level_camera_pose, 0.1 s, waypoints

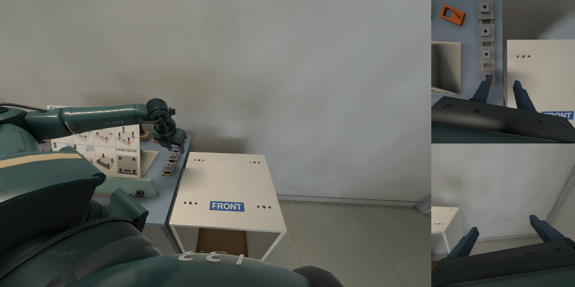R 475 266 -137, 33 12 94, 89 -38 -26, 110. L -165 396 450, 3 96 28, 96 5 -28, 46. Base. Head 33 39. Camera 1248, 0 63 78, 100 0 0
R619566216533512594589462474110 L459599362503596528596505472046 B500500500 E500500

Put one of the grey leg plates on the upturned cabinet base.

L446609363501595531600501494047 B499500500 E497501
